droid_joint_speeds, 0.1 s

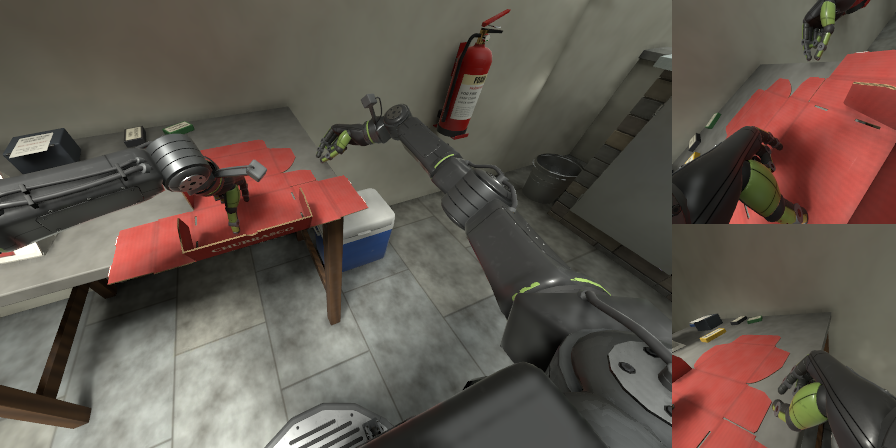R joints 73 32 -52 36 112 -59 -6, 698 -232 44, -4 76 -64, 99 11 7, 1, tips 15 35 124, 16 58 125, 6 43 74, -10 40 65, -21 39 59. L joints 97 22 -98 89 66 -61 56, 572 9 26, 1 1 -100, -94 34 -1, 60, tips 15 4 124, 15 -97 125, 6 -44 75, -9 -40 66, -21 -39 59. Torso joints 233. Base. Camera 98 -31 424, 64 -26 -72, -38 -93 0

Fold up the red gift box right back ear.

[0.13, -0.28, 0.03, -0.62, 0.03, -0.18, -0.33, 0.95, 0.000, 0.000, 0.000, 0.000, 0.000, 0.000, 0.000, 0.000, 0.000, 0.000, 0.000, 0.000, 0.000, 0.000, 0.000, -0.03, -0.08, -0.06, 0.16, -0.39, -0.25, 0.76, 0.36, 0.000, 0.000, 0.000, 0.000, 0.000, 0.000, 0.000, 0.000, 0.000, 0.000, 0.000, 0.000, 0.000, 0.000, 0.000, 0.000, 0.000, 0.000, 0.00]
